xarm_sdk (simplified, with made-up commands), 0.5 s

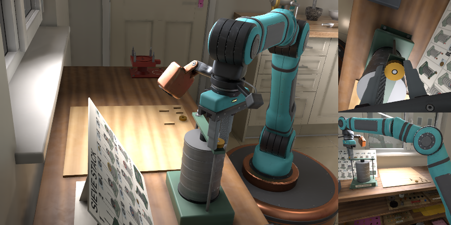R 712 513 249, 0 0 -100, 93 38 0, 29. Camera 1098 1099 647, -37 -82 -44, -93 37 7
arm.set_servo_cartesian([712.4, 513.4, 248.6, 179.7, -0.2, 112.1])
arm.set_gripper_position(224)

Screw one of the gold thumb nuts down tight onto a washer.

arm.set_servo_cartesian([712.6, 513.4, 249.0, 179.9, 0.1, 57.6])
arm.set_gripper_position(153)
